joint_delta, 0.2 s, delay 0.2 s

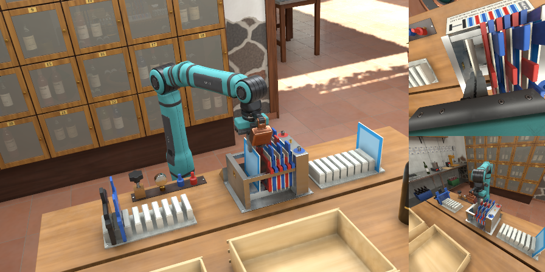R joints -34 -6 93 -3 95 22, 499 279 1090, 0 -6 -100, -20 98 -5, 2. Base. Camera 1771 101 1829, -89 1 -46, 7 99 -12

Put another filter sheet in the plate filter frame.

R500498521500481501498 B500500500
